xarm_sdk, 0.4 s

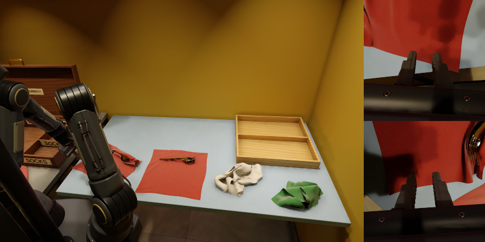R 354 -8 851, 26 -12 -96, 88 -37 29, 23. L 430 182 851, 27 -12 -96, -88 37 -29, 23. Base. Camera -357 -533 1634, 81 18 -56, 17 -98 -7
right.set_servo_cartesian([354.1, -7.5, 850.7, 163.3, 0.3, 67.2])
right.set_gripper_position(176)
left.set_servo_cartesian([430.1, 181.9, 850.7, -163.1, -0.3, -113.0])
left.set_gripper_position(176)
base.move(0.0, 0.0, 0.0)

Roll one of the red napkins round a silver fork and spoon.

right.set_servo_cartesian([328.4, 4.3, 831.1, 175.8, 0.1, 66.6])
left.set_servo_cartesian([410.5, 192.8, 832.0, -175.9, -0.4, -113.5])
base.move(0.1, 0.1, 0.0)
